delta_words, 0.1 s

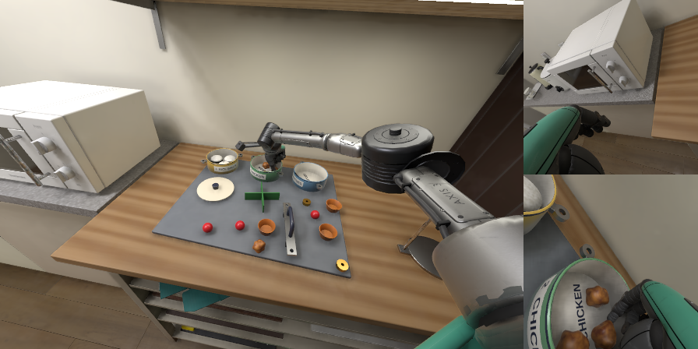R 76 425 624, 26 96 0, 4 -1 100, 20, tips 15 23 124, 15 71 125, 6 43 74, -10 40 66, -21 40 59. L -437 147 116, 0 100 0, 52 0 -85, 96, tips 15 12 123, 21 -106 124, 4 -106 125, -13 -107 122, -28 -104 102. Base. Camera 460, 3 59 81, 100 -5 0

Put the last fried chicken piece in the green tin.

R up 6 close 1t500500500i500499500m500500501r500500500l501500500 L right 0 tipaway 0 B500500500
